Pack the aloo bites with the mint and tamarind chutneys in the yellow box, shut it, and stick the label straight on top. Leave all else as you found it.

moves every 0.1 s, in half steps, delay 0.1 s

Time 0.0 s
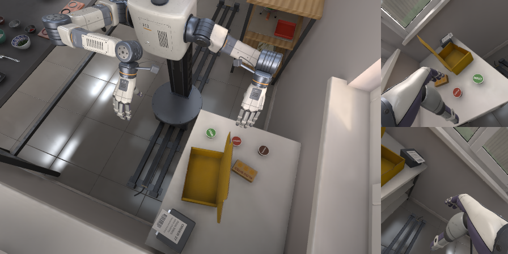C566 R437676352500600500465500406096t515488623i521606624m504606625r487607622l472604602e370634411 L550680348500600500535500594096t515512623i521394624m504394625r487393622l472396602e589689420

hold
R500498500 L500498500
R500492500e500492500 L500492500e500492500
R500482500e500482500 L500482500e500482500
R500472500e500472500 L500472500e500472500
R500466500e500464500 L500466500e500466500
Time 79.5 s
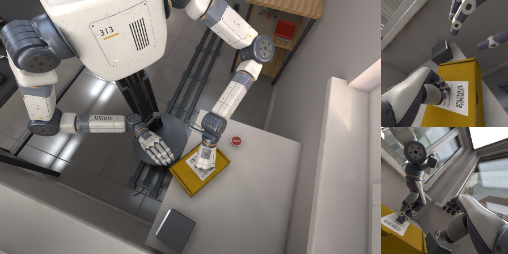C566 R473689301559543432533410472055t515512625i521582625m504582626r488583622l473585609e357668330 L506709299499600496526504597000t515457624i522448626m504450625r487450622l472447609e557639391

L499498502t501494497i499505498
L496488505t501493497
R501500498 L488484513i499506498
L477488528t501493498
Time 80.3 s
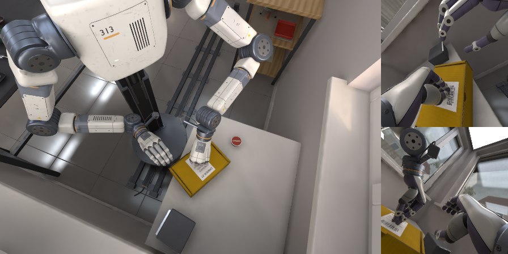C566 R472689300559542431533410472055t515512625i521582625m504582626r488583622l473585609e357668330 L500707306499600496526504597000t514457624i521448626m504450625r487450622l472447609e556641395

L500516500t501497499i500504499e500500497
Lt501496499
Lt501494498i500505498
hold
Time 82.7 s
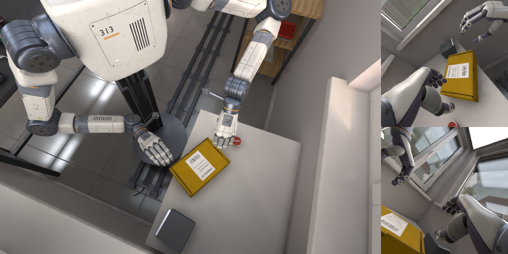C566 R473689300559542431533410472055t515512625i521582625m504582626r488583622l473585609e357668330 L524687324499600497526504597055t515488625i521418626m504418625r487418622l473416609e568618419

hold
hold
hold
hold
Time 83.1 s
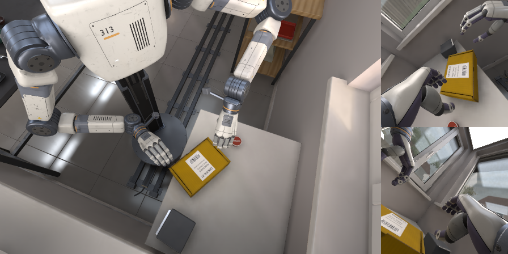C566 R473689300559543431533410472055t515512625i521582625m504582626r488583622l473585609e357668330 L524688324499600497526504597055t515488625i521418626m504418625r487418622l473416609e568618419

done
